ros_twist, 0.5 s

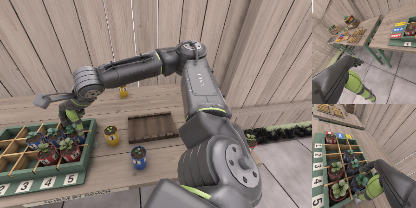R 486 -209 924, 2 20 -98, 100 -7 0, 67, tips 15 6 125, 24 88 126, 6 88 126, -10 40 66, -22 39 60. L 452 328 1038, 1 -1 -100, -100 -9 0, 96, tips 15 12 123, 21 -106 124, 4 -106 125, -13 -107 122, -28 -104 102. Base. Head -59 38. Camera 66 -74 1286, 41 -68 -61, -85 -52 0

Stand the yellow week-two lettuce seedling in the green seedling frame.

right_twist: {linear: {x: 0.052, y: -0.179, z: 0.063}, angular: {x: -0.08, y: 0.01, z: -0.21}}
right_gripper: {position: 0.068}
right_thumb: {thumb_x: 0.000, thumb_y: 0.000, thumb_z: 0.000}
right_index: {index_x: 0.000, index_y: 0.000, index_z: 0.000}
right_middle: {middle_x: 0.000, middle_y: 0.000, middle_z: 0.000}
right_ring: {ring_x: 0.000, ring_y: 0.000, ring_z: 0.000}
right_little: {little_x: 0.000, little_y: 0.000, little_z: 0.000}
left_twist: {linear: {x: 0.000, y: -0.001, z: 0.000}, angular: {x: 0.00, y: 0.00, z: 0.00}}
left_gripper: {position: 0.096}
left_thumb: {thumb_x: 0.000, thumb_y: 0.000, thumb_z: 0.000}
left_index: {index_x: 0.000, index_y: 0.000, index_z: 0.000}
left_middle: {middle_x: 0.000, middle_y: 0.000, middle_z: 0.000}
left_ring: {ring_x: 0.000, ring_y: 0.000, ring_z: 0.000}
left_little: {little_x: 0.000, little_y: 0.000, little_z: 0.000}
cmd_vel: {linear: {x: 0.000, y: 0.000}, angular: {z: 0.000}}
head: {pan: 0.00, tilt: 0.00}
